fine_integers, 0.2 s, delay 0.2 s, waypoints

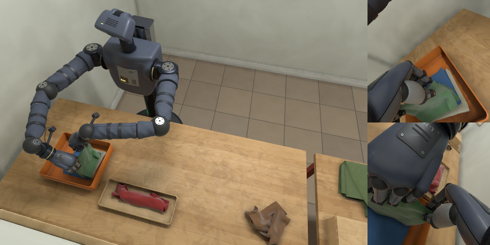R 641 -50 155, 0 1 -100, -11 99 1, 0, tips 14 37 125, 21 51 126, 4 52 126, -13 47 122, -28 49 110. L 532 -68 158, -1 1 -100, -11 99 1, 0, tips 16 -39 125, 22 -55 125, 3 -51 127, -12 -47 122, -27 -49 110. Base. Camera 868 603 1219, -50 -19 -85, -33 94 -1
64117,-5005,15483,1668,-31345,-166,0,1425,3673,12509,2096,5119,12590,376,5190,12622,-1259,4732,12184,-2762,4902,10955,53196,-6803,15836,1692,-31321,-186,0,1558,-3938,12505,2170,-5487,12525,269,-5059,12668,-1237,-4712,12178,-2718,-4874,10952,0,0,0

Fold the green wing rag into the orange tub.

64456,-7683,13573,807,-31396,-8,18,1658,5537,11849,1983,3965,12204,437,4653,12382,-1259,4726,12184,-2798,4984,10950,53451,-9181,13663,1036,-31379,-25,0,1643,-5554,11914,2076,-4813,12250,487,-4349,12307,-1224,-4643,12194,-2709,-4871,10952,30,0,3
